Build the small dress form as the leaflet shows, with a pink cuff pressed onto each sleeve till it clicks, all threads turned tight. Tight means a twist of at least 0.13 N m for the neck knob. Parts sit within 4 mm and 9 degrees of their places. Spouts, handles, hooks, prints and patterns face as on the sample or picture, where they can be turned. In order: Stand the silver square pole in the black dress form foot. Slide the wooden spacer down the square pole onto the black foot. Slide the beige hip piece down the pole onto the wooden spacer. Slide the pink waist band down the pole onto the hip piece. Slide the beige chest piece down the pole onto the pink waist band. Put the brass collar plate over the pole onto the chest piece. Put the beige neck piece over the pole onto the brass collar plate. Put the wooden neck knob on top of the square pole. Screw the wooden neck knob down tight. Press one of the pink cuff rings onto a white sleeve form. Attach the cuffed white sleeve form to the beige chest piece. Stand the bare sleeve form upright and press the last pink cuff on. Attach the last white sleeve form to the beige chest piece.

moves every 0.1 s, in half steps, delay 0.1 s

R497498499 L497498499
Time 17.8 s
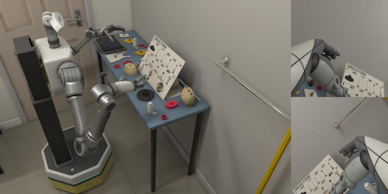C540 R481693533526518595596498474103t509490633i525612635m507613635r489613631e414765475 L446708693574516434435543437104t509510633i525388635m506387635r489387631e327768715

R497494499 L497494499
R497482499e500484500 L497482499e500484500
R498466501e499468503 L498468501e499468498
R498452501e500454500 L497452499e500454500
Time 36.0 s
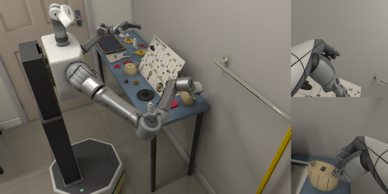C540 R568739556487585551597500524010t516538634i526564635m507564635r489544571e498706451 L477682646571516432433543440104t509510633i525388635m506387635r489387631e359742672

hold
hold
R499500498
hold
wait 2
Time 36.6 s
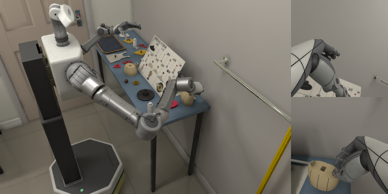C540 R568739556487585551597500525010t516538634i526564635m507564635r489544571e498706451 L477682646571516432433543440104t509510633i525388635m506387635r489387631e359742672

Rt500498500i500502501
Rt498489502i501514503m501508502r500499505
Rt495472502i501531503m501522503r499500526
Rt494461499i499537500m500536502r498529553
Rt495465497i498532497m499534500r498559552
Ri499518496m499523498r501559530
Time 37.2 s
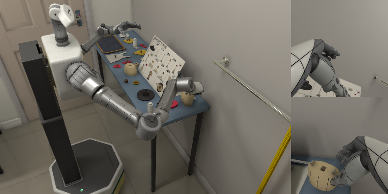C540 R568739556487585551597500525063t512511637i526594638m507587638r488546603e498706451 L477682646571516432433543440104t509510633i525388635m506387635r489387631e359742672

Rm500513497r501539506
Rm500507498r501519498
Ri500501500
R496500500499502498500
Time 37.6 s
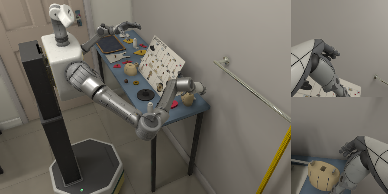C540 R568739556487585551597500525103t509490633i525612635m507612635r488609632e498706451 L477682646571516432433543440104t509510633i525388635m506387635r489387631e359742672

R492502502499506498500
R487512513500510500500
R483528522502512499500
R483544531500510500500
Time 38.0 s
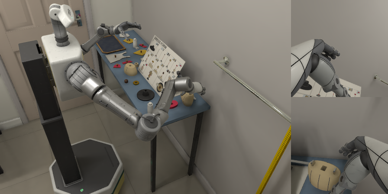C540 R567740557489585552598500521103t509490633i525612635m507613635r488613631e497708452 L477682646571516432433543440104t509510633i525388635m506387635r489387631e359742672

R488552535500506500500e497542534
R492552533t501506501i500494501m500496500r500496500
R493546527m500495500r500494500
R494536522m500495500
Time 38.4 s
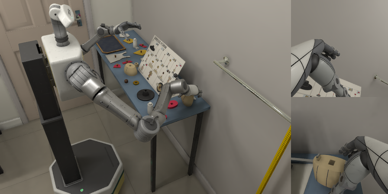C540 R565751564492585552599500516103t509492633i525610635m507612635r488612631e496717458 L477682646571516432433543440104t509510633i525388635m506387635r489387631e359742672

R496524516t500503500m500499500
R498514508t500510501i499495500m500498500
Rt500501500i499500500m500499500
Rt500497499i500502499
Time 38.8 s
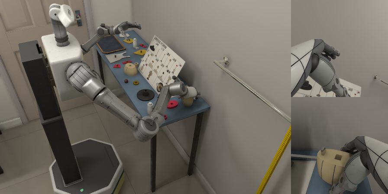C540 R564757568492585552599500516090t510499634i525605636m507608635r488607631e495722462 L477682646571516432433543440104t509510633i525388635m506387635r489387631e359742672

Rt500497499i500500499m500498500r500497500
Rt500503500i500496500m500495500r500494500
Rt501505500i500494500m500495500r500494500
Rt501505500i500494500m500495500r500494500
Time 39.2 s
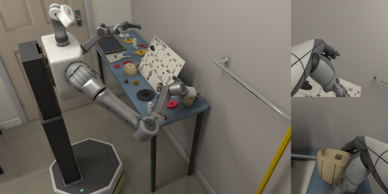C540 R564757568492585552599500516086t510500634i524602635m506603635r489603631e495722462 L477682646571516432433543440104t509510633i525388635m506387635r489387631e359742672

Rt501504500i500495500m500495500r500494500
Rt501504500i500495500m500495500r500494500
Rt500499500i500494500m500495500r500494500
Rt500499500i501500500m500495500r500494500
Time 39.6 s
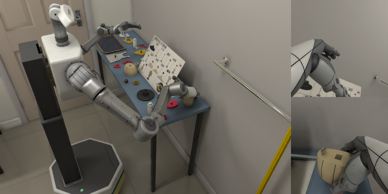C540 R564757568492585552599500516077t511504634i524597635m506598635r489596631e495722462 L477682646571516432433543440104t509510633i525388635m506387635r489387631e359742672

Rt500505500i500498500m500499500r500497500
R497498499t501516500i500495500
Rt502524499i499489500m500497500r500497500
Rt501524499i499488500m500495500
Rt501524499i499486500m500492500
Rt501524498m500492499
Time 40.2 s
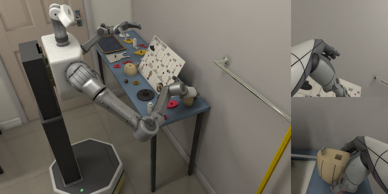C540 R564757568492585552599500516073t511506634i525595635m506596636r488593631e495722462 L477682646571516432433543440104t509510633i525388635m506387635r489387631e359742672

Rt501524498
Rt501524498m500493499
Rt501524498
Rt501524498
R498488497t501524498
R496480493499498498500t501524498
R489480478499492498500t501524498
R483488459500486500500t501524498
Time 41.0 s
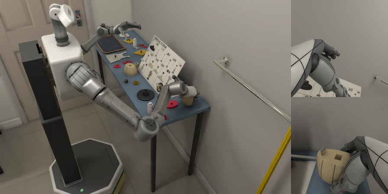C540 R564755567492585552599499517073t511506634i525595635m506596635r488593631e495721461 L477682646571516432433543440104t509510633i525388635m506387635r489387631e359742672

R477494446501482502500t501524498
R477496446501480502500t501524498
R480502458500484500500t501524498
R485506471500490500500t501524498
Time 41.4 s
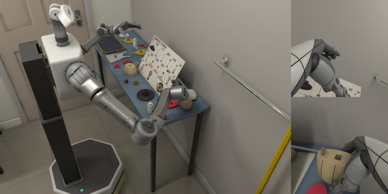C540 R559754557485585550596500529073t511506634i525595635m506596635r488593631e493714450 L477682646571516432433543440104t509510633i525388635m506387635r489387631e359742672

R488512484t501524498
R491512493t501524498
R493508497t501524498
Rt501524498
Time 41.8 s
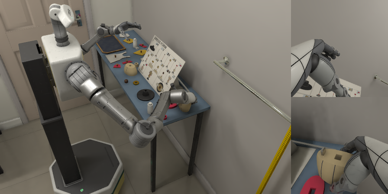C540 R557757554483585550595500532073t511506634i525595635m506596635r488593631e491713446 L477682646571516432433543440104t509510633i525388635m506387635r489387631e359742672

Rt501524498
Rt500524498
Rt500518500i499490500m500495500r500497500
Rt500506500i500496500m500498500r500499500
Rt500499500i500501500m500501500r500501500
hold
Ri500501500m500501500r500501500
Rt500499500i500501500m500501500r500501500
Rt500498500i500503500m500503500r500503500
Rt499494500i500507500m500506500r500508500
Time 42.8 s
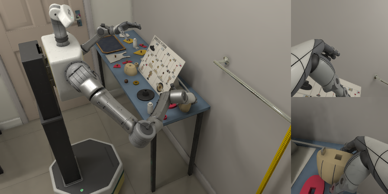C540 R557757554483585550595500532078t511503634i525597635m506598635r488595631e491713446 L477682646571516432433543440104t509510633i525388635m506387635r489387631e359742672

Rt499496500i500505500m500505500r500508500
Rt500498500
Ri500502500m500502500r500503500
R500490496t499496500i500505500m500505500r500505500
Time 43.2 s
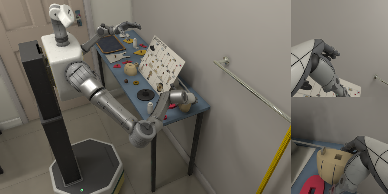C540 R557757554483585550595500532088t510498634i525603635m506603635r488603631e491713446 L477682646571516432433543440104t509510633i525388635m506387635r489387631e359742672

R501480490t499495500i500506500m500506500r500506500
R504470484e506472487
R506462478e509460483
R509452472e507454480
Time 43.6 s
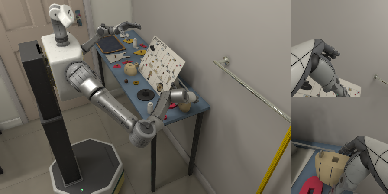C540 R558753551483585550595500532099t509493634i525609635m507609635r488609631e491710444 L477682646571516432433543440104t509510633i525388635m506387635r489387631e359742672

R508444467
R508440467
R508442467
R506456475
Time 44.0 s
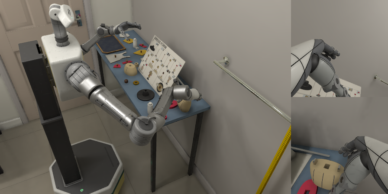C540 R560742545483585550595500532099t509493634i525609635m507609635r488609631e492700439 L477682646571516432433543440104t509510633i525388635m506387635r489387631e359742672

R504472484
R500486493
hold
hold
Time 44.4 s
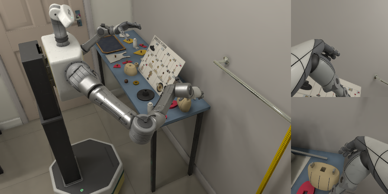C540 R561737542483585550595500532099t509493634i525609635m507609635r488609631e492694437 L477682646571516432433543440104t509510633i525388635m506387635r489387631e359742672

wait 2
Rt500499500i500501500r500492501
Rt500498500i500502500m500502500r499462494
Rt500497500i500503500m500503500r500441470
Rm500503500r501448444
Rr503475453
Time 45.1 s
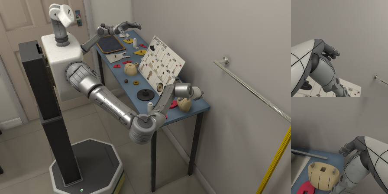C540 R561737542483585550595500532103t509491633i525612635m507611635r486568622e492694437 L477682646571516432433543440104t509510633i525388635m506387635r489387631e359742672

hold
Rt500499500r500499493
Rr500501495
R500500504t501506501i500499500m500497500
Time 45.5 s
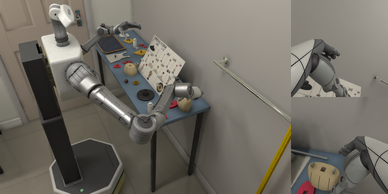C540 R561737542483585550595500532103t509490633i525610636m507612635r489543575e492694437 L477682646571516432433543440104t509510633i525388635m506387635r489387631e359742672

R505502513497500499500t501510501i500495500m500493500
R515506529493500497500t502511501i501493500m500490500
R527510549490500494500t502510500i501495499m500490500
R535516567486498492500t502509500m500490500
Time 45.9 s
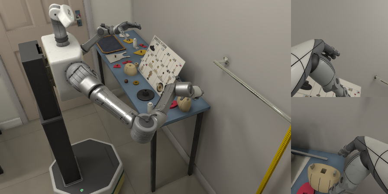C540 R563738545484586548595500532088t510500634i525603637m507605635r489544571e494696440 L477682646571516432433543440104t509510633i525388635m506387635r489387631e359742672

R541518580480498491500t501509500i500496499m500490500
R544518586478498490500t502509500i500493499m500489500
R543518588477498488500t502509500i500491500m500489500
R538524580478498487500t501509500i500490500m500489500
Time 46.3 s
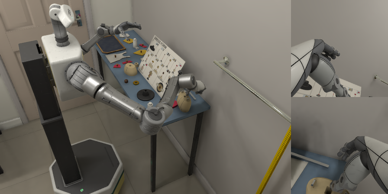C540 R572742560488592537594499534067t512511634i526596636m507592635r489544571e504701458 L477682646571516432433543440104t509510633i525388635m506387635r489387631e359742672

R529534564482498490500t501509500i500490500m500489500
R516536542488500491500t501509500i500489500m500489500
R505530520t501508500i500489500m500495500
R500520507t500503500i500495500m501498500
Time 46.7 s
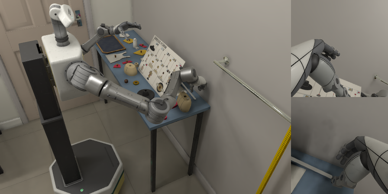C540 R578749574494597524593497535040t514522634i526583636m506575635r489544571e509705476 L477682647571516432433543440104t509510633i525388635m506387635r489387631e359742672

R501512502t500503500i500495500
R502504499t500502499m500499499
Rt501509498i499494499m500498499r500500498
R499500498t500501500i500498500m500503501r500500501
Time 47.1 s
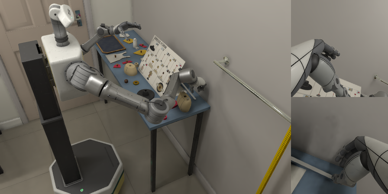C540 R579752575496597524594496535029t515527634i526575636m507571635r489544571e509707478 L477682646571516432433543440104t509510633i525388635m506387635r489387631e359742672

R499506498t500498501m500505502r500500501
R498518501m500506501
R499536505e499510514
R500554512499498503500m500505501
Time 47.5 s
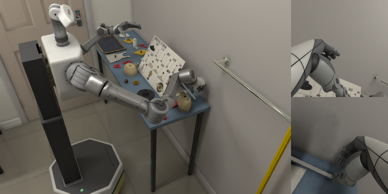C540 R579753575496597524594495535028t515528634i526573636m507572635r489544571e509708478 L477682646571516432433543440104t509510633i525388635m506387635r489387631e359742672

R499560514m500506501
R500558512
R502546511m501508501
R504536507500498504500m501509501
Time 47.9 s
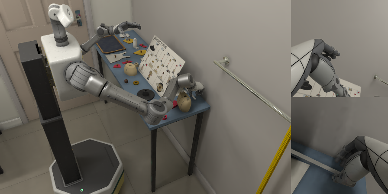C540 R578763578496597524594495535027t515528634i526573636m506570635r489544571e507713482 L476682646571516432433543440104t509510633i525388635m506387635r489387631e359742672

R503526505t501505500i500495500m500499501
Rt501506500i500494500m500496501
Rt501506500i500494500m500496500
Rt501505500i500494500m500496500
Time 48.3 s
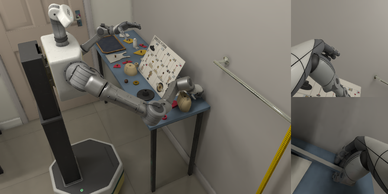C540 R578769579496597525593495535020t515531634i526569636m507566635r489544571e506716484 L477682646571516432433543440104t509510633i525388635m506387635r489387631e359742672

Rt501505500i500494500m500496501
Rt501505500i500493500
Rt500500499i500493499m500501500
Rt500500499i500493499
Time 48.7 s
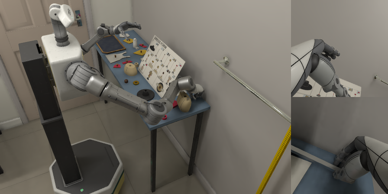C540 R578768579495597524593496536009t516536635i526562636m507561636r489544571e507715484 L477682647571516432433543439104t509510633i525388635m506387635r489387631e359742672

Rt501507498i499497499m500497499
Rt502514497i499497499m500494499r500500497
Rt502519495i498495498m500492498
Rt502517495i498492497r500500497
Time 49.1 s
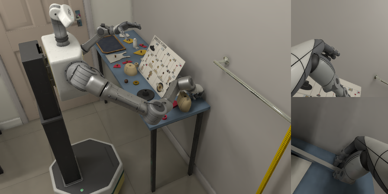C540 R578769579494597524593497536008t516536634i526560636m507560635r489544571e507715484 L477682647571516432433543440104t509510633i525388635m506387635r489387631e359742672

Rt502516495m499493497r500500497
Rt502516495r500500497
Rt502516495r500500497
Rt502516495r500501497
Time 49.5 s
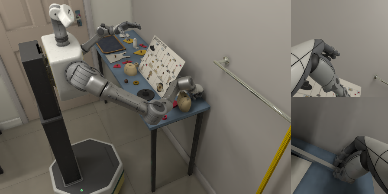C540 R578768579494597524593497536007t516537635i526560636m506560635r489544566e507715484 L477682647571516432433543440104t509510633i525388635m506387635r489387631e359742672

Rt502516495r500501497
R501502490t502516495r500501497
R505502481t502516495r500501497
R511502463t501516495
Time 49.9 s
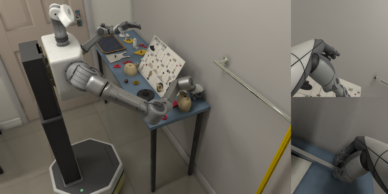C540 R578768579494597524593497536007t516537635i526560636m506560635r489545562e507715484 L477682647571516432433543440104t509510633i525388635m506387635r489387631e359742672

R516502449t501516495r500501499
R519502442t501516495
R518502440t501516495
R518502440t501516495
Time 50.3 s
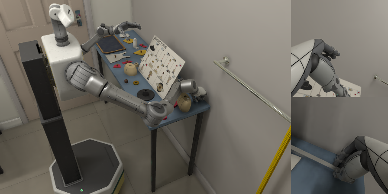C540 R582768571494597524593497536007t516537635i526560636m506560635r489546560e506713479 L477682647571516432433543440104t509510633i525388635m506387635r489387631e359742672

R520502439t501516495e499484470
R521502441t501516495e500482472
R520502439t501516495
R518502440t501516495
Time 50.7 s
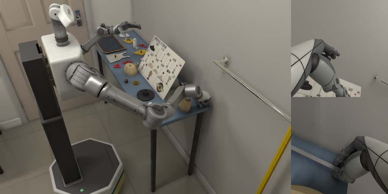C540 R586768560494597524593497536007t516537635i526560636m506560635r489546560e506710472 L477682647571516432433543440104t509510633i525388635m506387635r489387631e359742672

R518502440t501516495
R521502441t501516495m500494497
R519500442t501516495
R517500446500502500500t501516495
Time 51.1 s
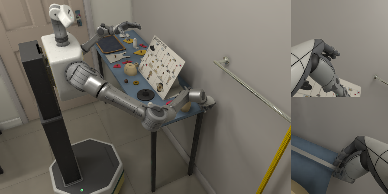C540 R590769548494597524593497536007t516537635i526560636m506560635r489546560e505707466 L477682646571516432433543440104t509510633i525388635m506387635r489387631e359742672

R512500458t501516495
R507500473t500508498i499496499m500497499
R502500487t500499500i499500500m500499500
R500500496i500501500m500501500
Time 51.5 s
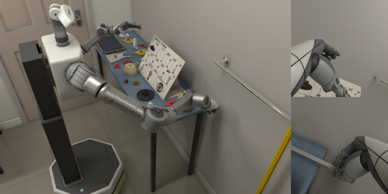C540 R594769540494597524593497535007t516537635i526560636m507560635r489546560e504705463 L477682646571516432433543440104t509510633i525388635m506387635r489387631e359742672

hold
Rt500500499i500501500m500501500
Rt500499500i500501500m500501500
Rt499496500i500505500m500505500
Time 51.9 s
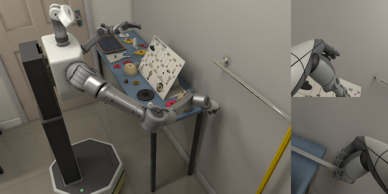C540 R594769539494597524593497535011t516535635i526562636m507562635r489546560e504705463 L477682646571516432433543440104t509510633i525388635m506387635r489387631e359742672

Rt499493500i500510500m500509500r500498505
Rt499492500i500512500m500511500r500499506
Rt499495500i500508499r500499506
Rt500499500r500499506
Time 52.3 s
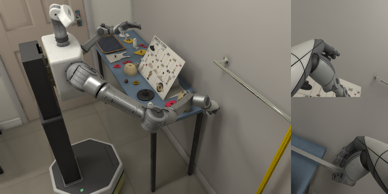C540 R594769539494597524593497535026t515528634i526571636m507570635r489545565e504705463 L477682646571516432433543440104t509510633i525388635m506387635r489387631e359742672

hold
Rr500499503
hold
R497492499
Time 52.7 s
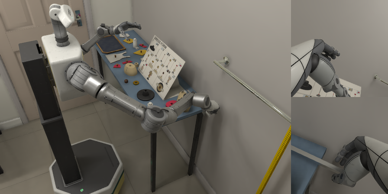C540 R594769539494597524593497535031t515527634i526575635m507574635r489543571e504705463 L477682646571516432433543440104t509510633i525388635m506387635r489387631e359742672

R497478499
R492470514497500499500
R483470538490500499500
R475476564485500498500e518496538
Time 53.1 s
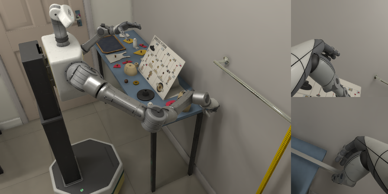C540 R593765541494597523593497535031t515527634i526575635m507574635r489543571e505704462 L477682646571516432433543440104t509510633i525388635m506387635r489387631e359742672

R470486583479500496500e522500557
R466494588478500494500e525506569
R467498589478500494500
R473498576482500497500
